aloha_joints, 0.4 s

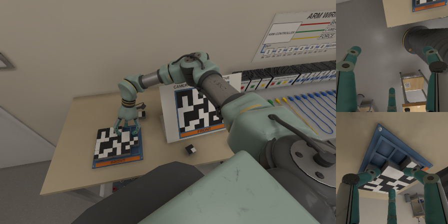R joints 82 22 -109 76 -88 66 43, 523 -56 74, -15 34 -93, -94 24 24, 60, tips 0 -38 146, 33 19 146, -33 19 146. L joints -8 127 15 117 -82 93 -87, 354 385 407, 0 0 -100, 0 -100 0, 142, tips 0 82 147, 71 -41 147, -71 -41 147. Torso joints 490. Base. Head -31 50. Camera 92 -38 671, 55 -33 -77, -52 -86 0
[-0.134, 2.219, 0.259, 2.042, -1.440, 1.627, -1.521, 1.00, 0.000, 0.082, 0.147, 0.071, -0.041, 0.147, -0.071, -0.041, 0.147, 1.434, 0.389, -1.910, 1.323, -1.535, 1.160, 0.748, 0.43, 0.000, -0.038, 0.146, 0.033, 0.019, 0.146, -0.033, 0.019, 0.146, 0.490, 0.000, 0.000, 0.000, -0.542, 0.874]

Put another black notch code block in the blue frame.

[-0.133, 2.219, 0.259, 2.042, -1.440, 1.627, -1.521, 1.00, 0.000, 0.082, 0.147, 0.071, -0.041, 0.147, -0.071, -0.041, 0.147, 1.567, 0.495, -2.043, 1.795, -1.822, 1.098, 1.179, 0.43, 0.000, -0.038, 0.146, 0.034, 0.019, 0.146, -0.033, 0.019, 0.146, 0.490, 0.000, 0.000, 0.000, -0.542, 0.874]
